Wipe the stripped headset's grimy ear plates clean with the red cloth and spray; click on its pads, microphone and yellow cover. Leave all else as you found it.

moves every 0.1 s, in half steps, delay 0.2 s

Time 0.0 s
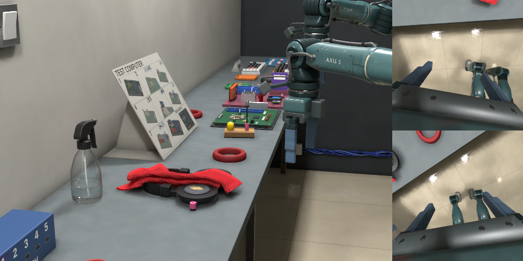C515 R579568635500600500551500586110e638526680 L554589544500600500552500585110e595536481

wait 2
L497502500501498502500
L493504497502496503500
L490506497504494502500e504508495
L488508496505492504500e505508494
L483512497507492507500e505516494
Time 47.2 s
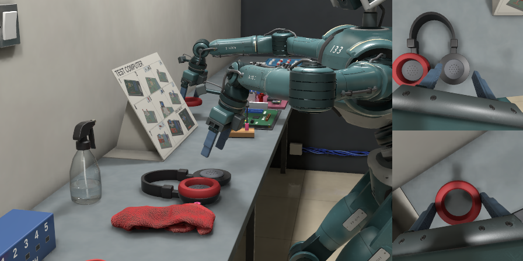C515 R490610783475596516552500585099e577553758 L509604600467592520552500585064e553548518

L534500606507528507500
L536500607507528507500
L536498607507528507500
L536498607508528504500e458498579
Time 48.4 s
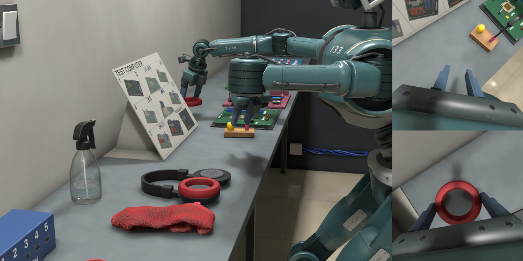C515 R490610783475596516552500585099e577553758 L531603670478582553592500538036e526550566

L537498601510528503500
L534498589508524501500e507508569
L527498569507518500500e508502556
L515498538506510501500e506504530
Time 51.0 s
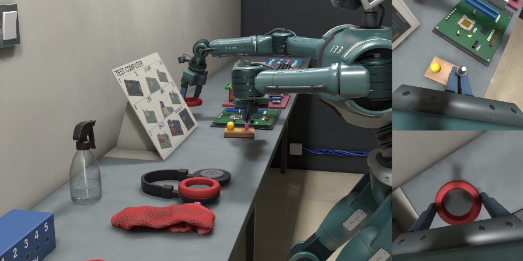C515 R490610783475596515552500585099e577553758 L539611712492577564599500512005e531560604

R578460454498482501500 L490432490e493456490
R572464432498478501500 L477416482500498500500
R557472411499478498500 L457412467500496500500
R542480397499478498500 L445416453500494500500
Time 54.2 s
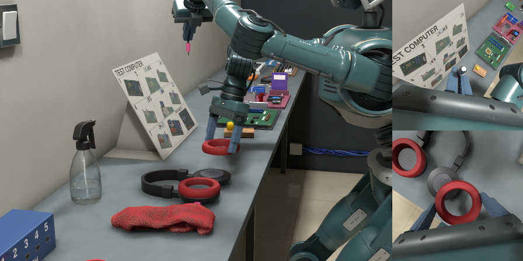C515 R512605607476596484446500584099e537547693 L491538672483576562596500527005e530529577

R482508461
hold
hold
hold
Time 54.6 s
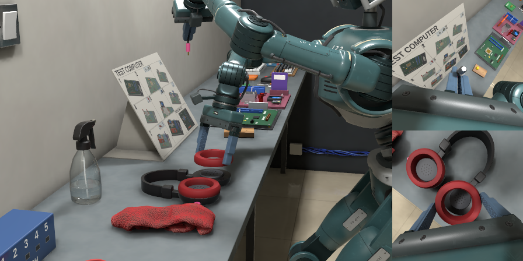C515 R507607595476596482440500580099e538550678 L491538672483576562596500527005e530529577

hold
hold
R496520501
R493540500
R496542498
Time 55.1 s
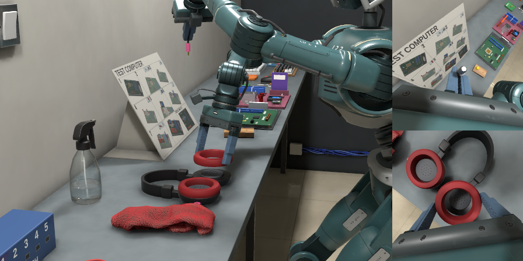C515 R507607595476595482440500580099e538551678 L491538672483576562596500527005e530529577

R499530498
R500522500
R500518500
R500518500
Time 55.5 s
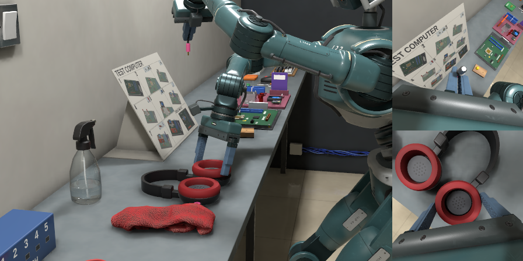C515 R506615595476595482440500580099e538555677 L491538672483576562596500527005e530529577

R501524502
R501530502
R501538502
R501542502
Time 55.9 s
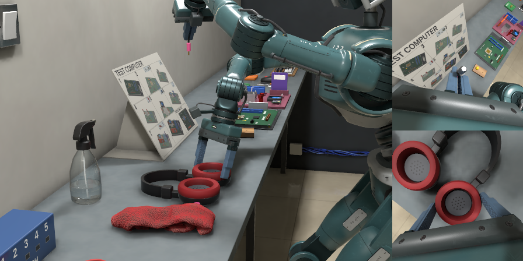C515 R506616595475595482440500580099e538555677 L492538673483576562596500527005e530529577

R501548502
R501548502
hold
hold
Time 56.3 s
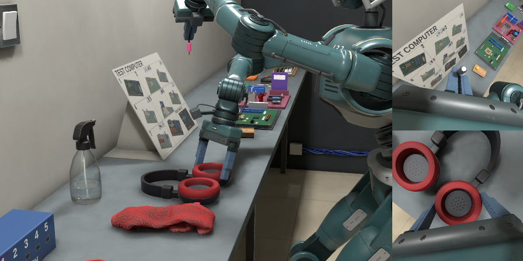C515 R506618595474595481441500581099e538556677 L492538673482576562596500527005e530529577

R501530502
R501518502
R501506502
R501496502
R501494502
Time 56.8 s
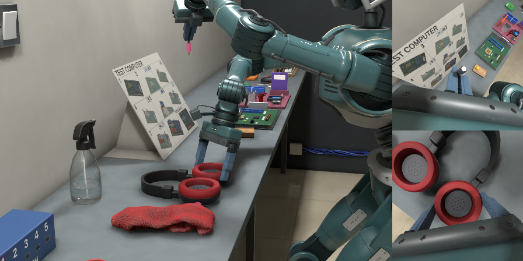C515 R506618595474595481441500581098e538556677 L492538672483576562596500527005e530529577

hold
hold
hold
R500502500
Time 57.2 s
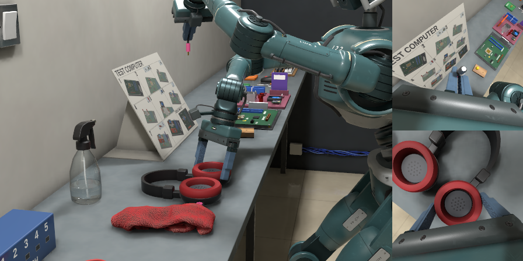C515 R506617595476595482440499580098e538556677 L491538672483576562596500527005e530529577

R500504500499500498512
hold
hold
hold
R500496500
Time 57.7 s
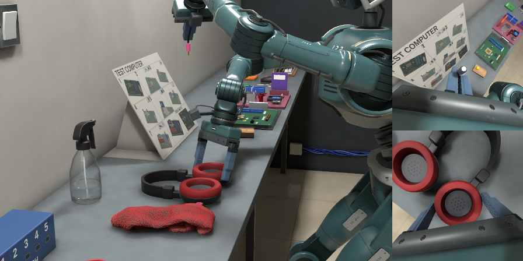C515 R506618595476595482440500580108e538556677 L491538672483576562596500527005e530529577

R500470500
R502442506
R507436534500502503500
R513450567498504504460
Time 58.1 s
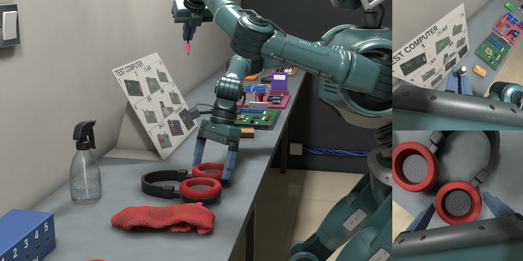C515 R506615595477596482440500580110e538555677 L491538672483576562596500527005e530529577

R518470591498506504460
R520492601497508502460
R522502604497508502460
R522504607498508504465
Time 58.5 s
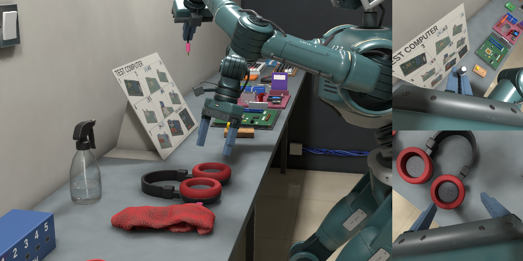C515 R509604607474595481442500581096e537548691 L491538672483576562596500527005e530529577

R522504604498508504500
R522504604498508504500
R522504607500508503500
R521504605500508503500
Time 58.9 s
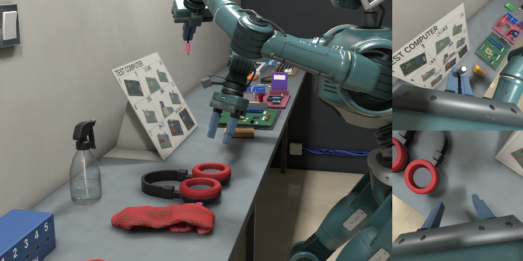C515 R513604630470593481447500585060e541547714 L491538672483576562596500527005e530529577

R522504604498508504500
R522504604498508504500
R522502604498508504500
R521502605500506503500
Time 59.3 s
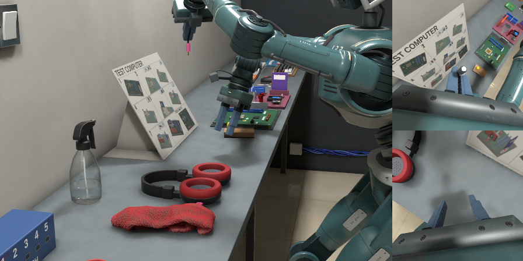C515 R518605653465592481452500588052e552548736 L491538672483576562596500527005e530529577

R521504605500506503500
R521504603498508504500
R521502603498508504500
R520502604498508504500
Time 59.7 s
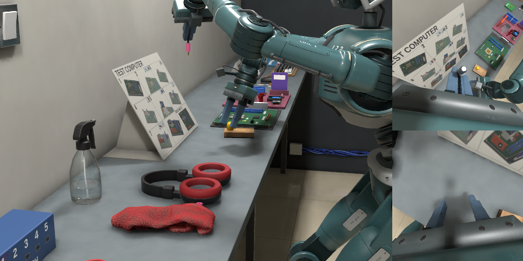C515 R522605676462591481456500590052e572550755 L491538672483576562596500527005e530529577

R521502605498508504500
R521502603499508506500
R519502589501508504500
R515502570500506503500
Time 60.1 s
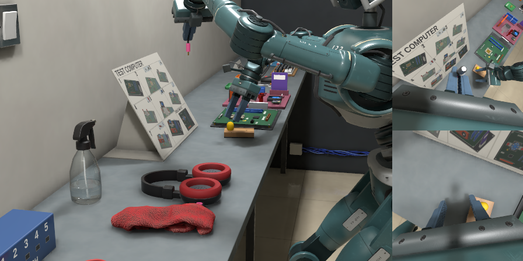C515 R527606698458589482462501592052e597553766 L491538672483576562596500527005e530529577

R508500539
R502500513
R498500501
hold
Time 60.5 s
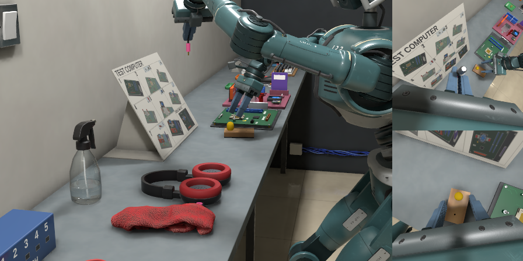C515 R530606713455587483465500594052e614554768 L491538672483576562596500527005e530529577

hold
hold
R483524493
R467548489
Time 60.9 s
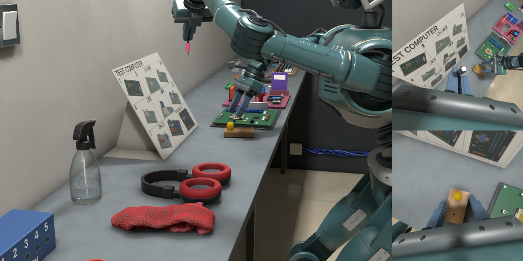C515 R530606713455588483466500594052e614554768 L491538672483576562596500527005e530529577

R473556490
R489546495
R499526498
R500508500
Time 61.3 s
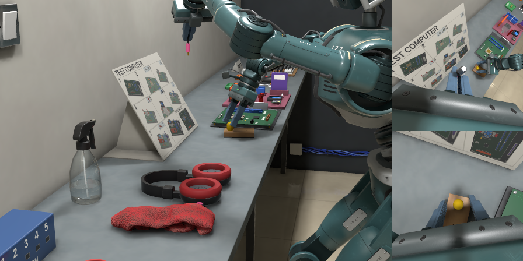C515 R525615711455588483465500594052e607555768 L491538672483576562596500527005e530529577

hold
R500500500500500500460
R500500500500500500460
R500500500500500500462
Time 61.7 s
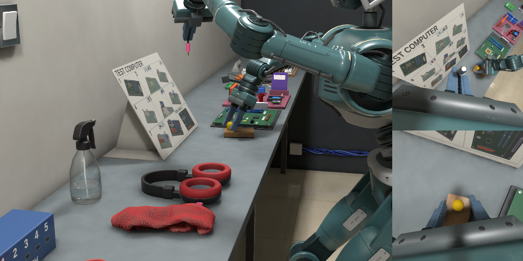C515 R525618711455588483466500594051e607556767 L491538672483576562596500527005e530529577

hold
hold
hold
hold
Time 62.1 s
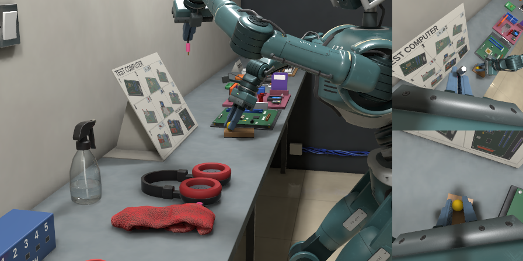C515 R525618711455588483466500594022e606556767 L491538672483576562596500527005e530529577

hold
R498462497 L505534494500498500500
R493428490 L509568489500494500500
R479424461 L512592482500492500500
R466440431e416472486 L513600481500494500500e492546454
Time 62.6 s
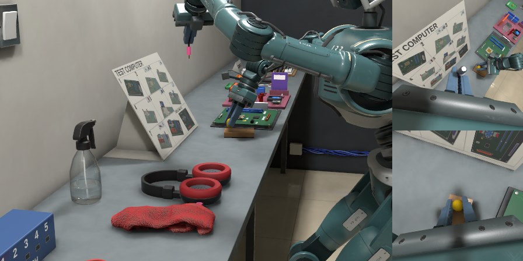C515 R524612711455587483466500594022e607555768 L492543672482577562596500528005e529530576

R462460422 L513606481500494500500e496542453
R467474435 L513600481500492500500e498544460
R482488464500500500500 L514586485500494500500e500538468
R494496487 L512568489500496500500e499530481
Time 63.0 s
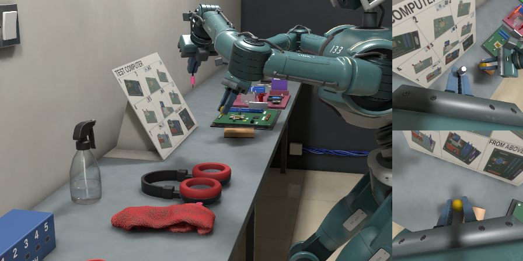C515 R518601697455588483466500594022e593550765 L495565668478576561594500533005e528540566

L505538494
hold
hold
hold
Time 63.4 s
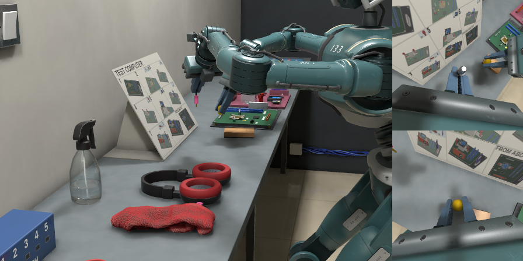C515 R516600694455588484466500594022e587549763 L497577666477576560593500536005e527547561

hold
L500500500
B501501503
B502505512
B504511526
L499500496 B507516539
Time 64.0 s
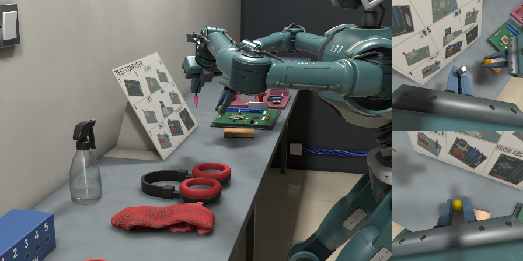C515 R516600694455588483465500594022e587549763 L497577665477576560593500536005e527547561

B509520550
B510524560
B511528568
B512530573
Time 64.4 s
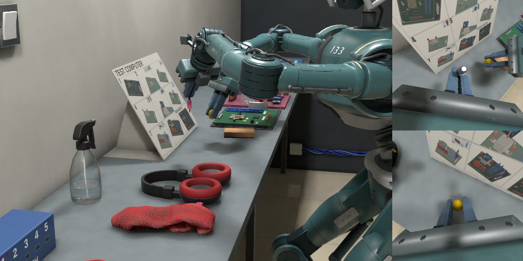C515 R507600676457588479456500590022e570549752 L491577646470576557589500546005e533547545

B513530575
B512530574
B512529572
L500498500500498500500 B511527567
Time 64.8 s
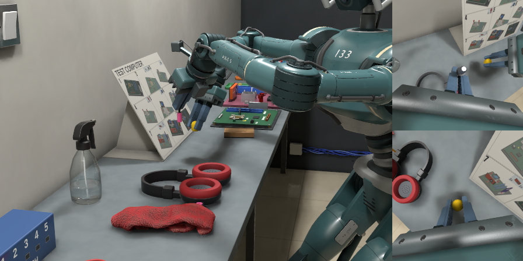C515 R494600638463588470437500578022e539549726 L485577605459576550577500564005e547547516

L500500500 B510524559
B508520549
L501500502 B506515538
B504510525
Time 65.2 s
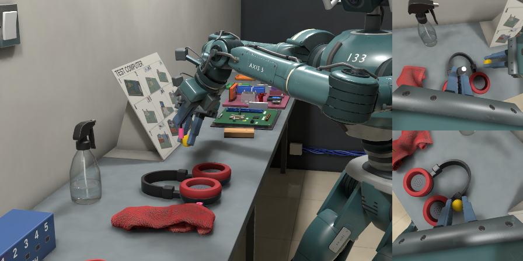C515 R490600601469588463423500564022e516549696 L488577567449576540562500578005e567547492

B502504511
hold
hold
hold
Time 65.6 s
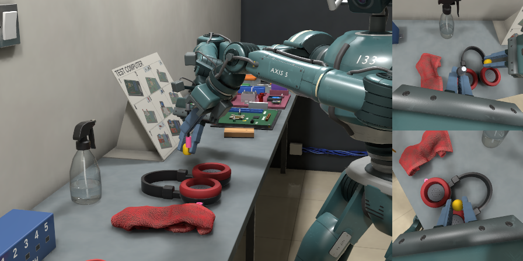C515 R491600586472588461418500557022e509549683 L491577551446576536555500583005e576547483

hold
hold
hold
L508538501500498500500
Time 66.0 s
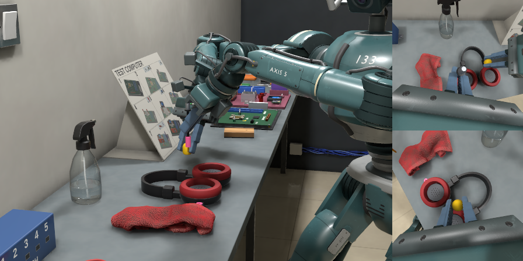C515 R491600587472588461418500557022e509549683 L491577552446576536555500583005e576547484

L516578501500496500500
L518602502500496500500
L517604503500496500500
L511590502e508538494
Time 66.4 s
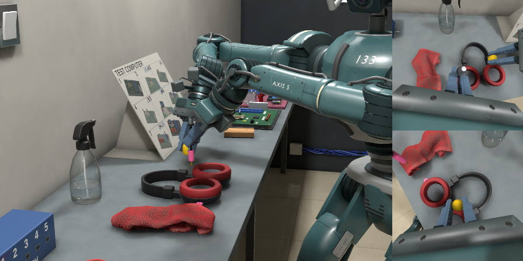C515 R491600587472588461418500557022e509549683 L493587552446576535554500584005e577551482

L504566499
L502534499
hold
L500500500
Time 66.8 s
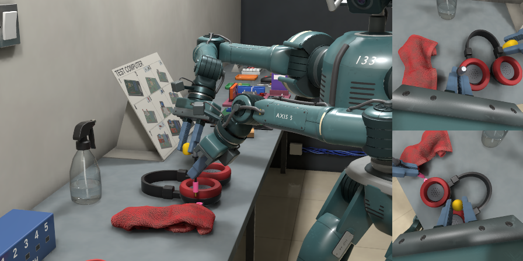C515 R491600587472588461418500557022e509549683 L495605552445577534553500585005e578560481

hold
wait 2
L509506499
L517514496
L509516499
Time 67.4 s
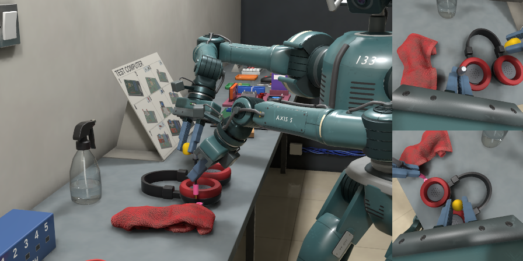C515 R491600587472588461418500557022e509549683 L495605552445577534553500585005e578561481

L497514502
L493516505
L497516502
L500518500
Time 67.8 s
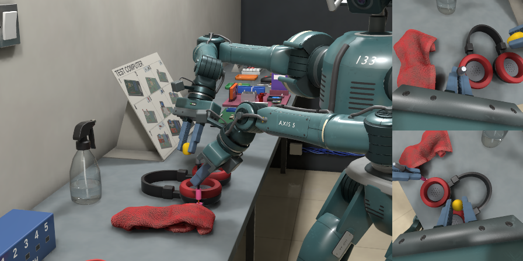C515 R491600587472588461418500557022e509549683 L496608552445577534553500585005e579562481

L500518500
L500520500
L500526500
L500534500
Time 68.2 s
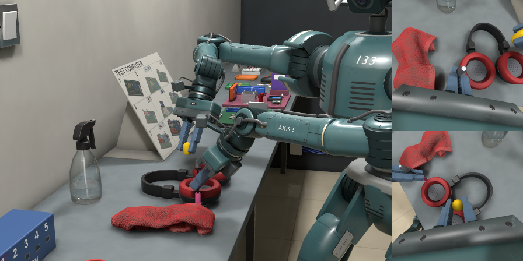C515 R491600587472588461418500557022e509549683 L496611552445576534553500585005e579564481

L500540500
L500542500
hold
hold
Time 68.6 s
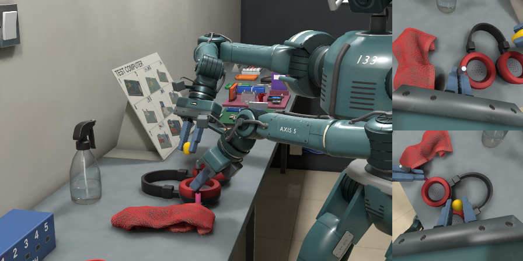C515 R491600587472588461418500557022e509549683 L496611552444575534553501585005e579565481

L500530500
L500518500
L500508500
L500498500
L500496500
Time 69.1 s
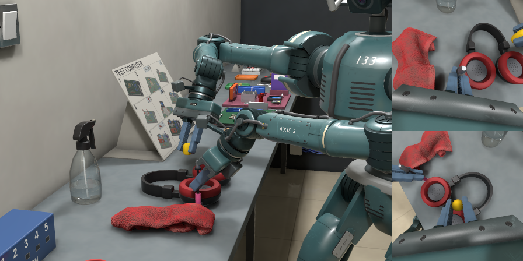C515 R491600587472588461418500557022e509549683 L496611552444576534553500585005e579565481

hold
hold
hold
L500500500
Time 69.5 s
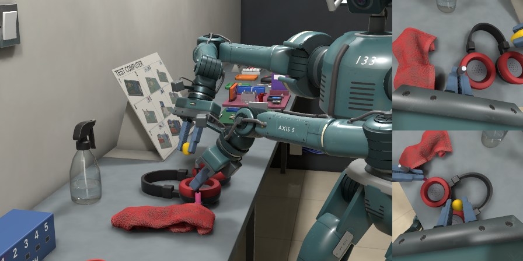C515 R491600587472588461418500557022e509549683 L496610552445576534553500585005e579564481

L500504500500498500526
hold
hold
hold
hold
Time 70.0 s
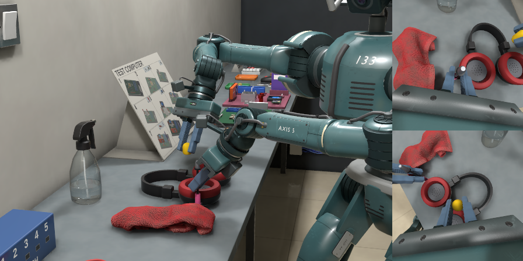C515 R491600587472588461418500557022e509549683 L496611552444576534552500585019e579564481

hold
R502496496 L503496498
R504476475 L519480489
R509456447 L537464476e532470470
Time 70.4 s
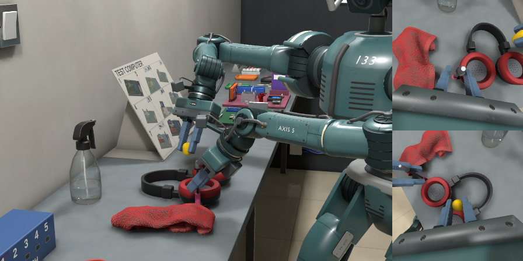C515 R491600586472588461418500557022e509549683 L496611552445576533552500585031e579564481

R513452422 L557456467e547468462
R516460405 L573462465
R519476396500502500500 L585474467
R518488394 L590490468499502498540
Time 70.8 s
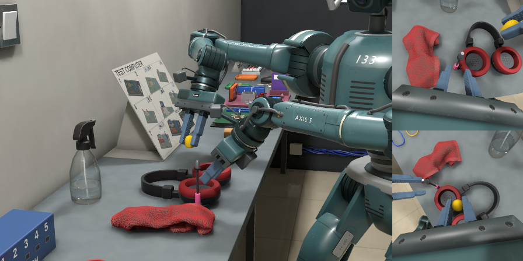C515 R493591574473588461418500557022e504545673 L506603547444576533552500585031e586560476

R516498408 L579498476
R514500429 L562500483
R507500461 L535502490
L512502496
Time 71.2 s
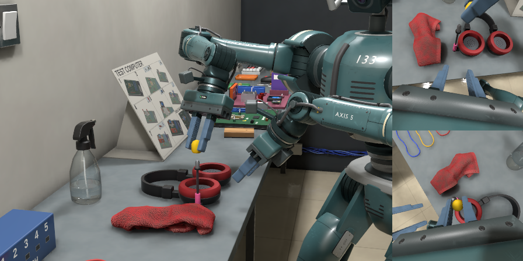C515 R497589553472588461419500558022e497541650 L523601541445576534553501585045e601558467

hold
hold
hold
hold
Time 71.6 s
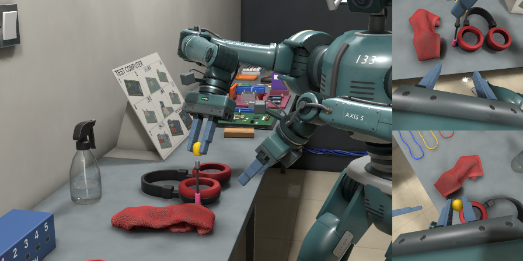C515 R497589550472588461419500558022e497541645 L526601541445577534553500585071e605558466

R502510503e501496502
R502520503
R497518500
R494514495
R495516496
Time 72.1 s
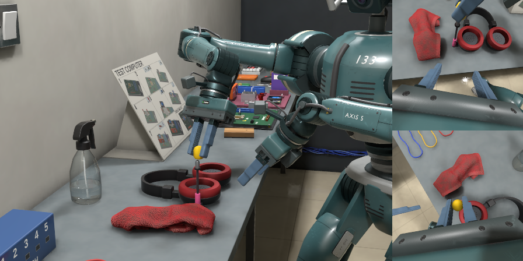C515 R497592550472588461419500558022e497541645 L526601541445577534553500585071e605558466

R499518498
R500518500
R500516500
R500518500
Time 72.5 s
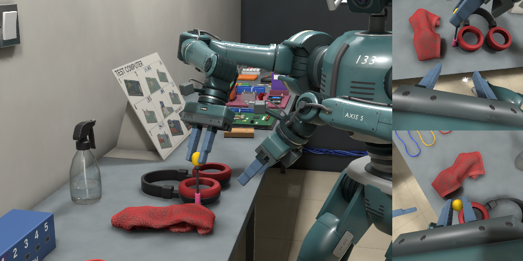C515 R497595550472588461419500558022e497543644 L526601541445577534553500585071e605558466

R500518500
R500524500
R500530500
R500532500
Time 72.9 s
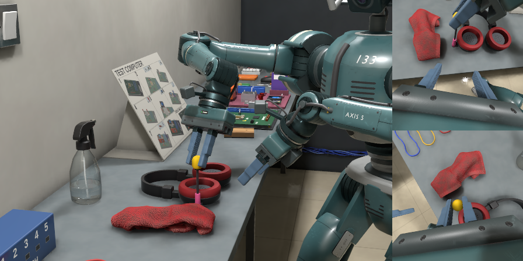C515 R497597550471587460419500558022e497544645 L526601541445577534553500585071e605558466

hold
hold
R500514500
R500500500
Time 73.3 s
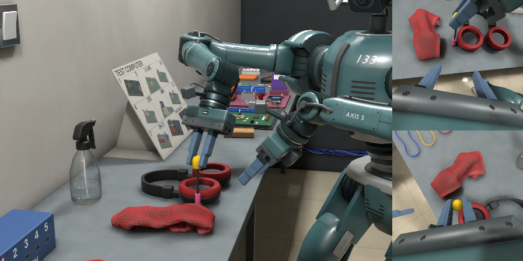C515 R497597549471587460419500558022e496544645 L526601541445577534553501585071e605558466

R499496498
hold
hold
hold
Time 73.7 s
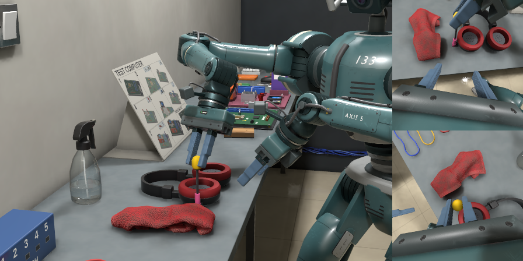C515 R497596549472588461419500558022e496544644 L526601541445577534553500585071e605558466

R501500502
R501502502502500499523
hold
R500502500
L500500500
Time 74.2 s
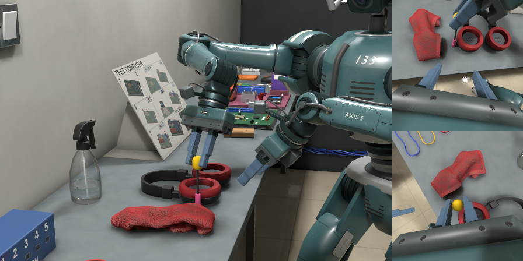C515 R497597549472588461419501558030e496544645 L526601541445577534553500585071e605558466

hold
hold
R501496502
R509470513
R520442528
